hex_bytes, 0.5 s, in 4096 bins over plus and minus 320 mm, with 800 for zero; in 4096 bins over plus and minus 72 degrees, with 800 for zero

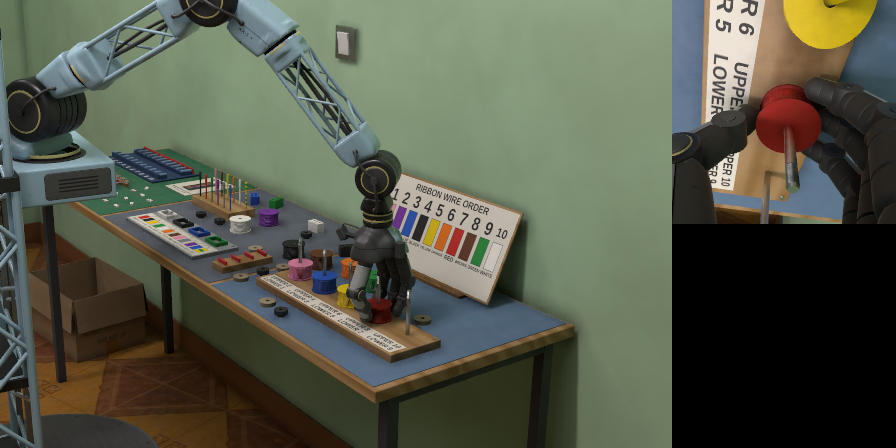R 91 775 1862, 1 100 2, 68 -2 73, 50, tips 0 -34 176, 30 26 177, 0 39 179, -30 27 177. Base. Camera 821, 0 31 95, 100 -1 0

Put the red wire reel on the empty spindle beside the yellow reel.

80F81478480080080084C8007A580180087480480084B7FE800869808800800800
